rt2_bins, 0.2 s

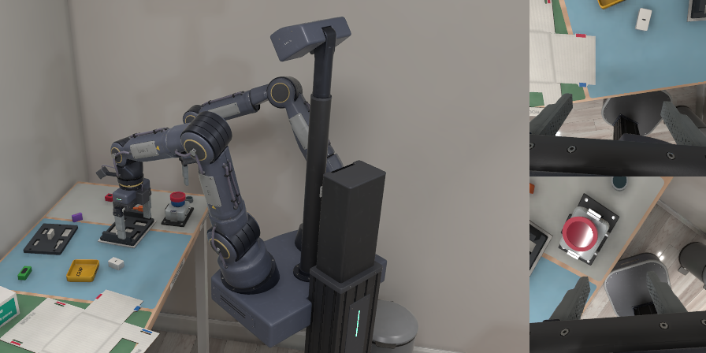R 511 9 158, 0 0 -100, -22 -97 0, 70. L 305 360 213, 0 -1 -100, 44 -90 1, 110. Base. Camera -995 1023 1089, 67 -59 -45, -65 -76 3

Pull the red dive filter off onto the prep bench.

0 152 145 115 128 128 106 93 110 160 128 128 128 171 0 128 128 128
